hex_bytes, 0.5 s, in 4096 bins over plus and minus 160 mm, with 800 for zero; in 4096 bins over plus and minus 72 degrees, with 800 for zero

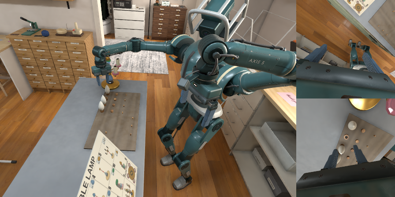R -260 606 918, 0 100 0, 82 0 58, 48. L 170 362 406, 0 100 0, -40 0 92, 110. Base. Camera 763, 3 62 79, 100 -5 0

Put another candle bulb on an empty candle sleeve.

61F6A498B7FC7FD6E7915800800800800800800000800800800
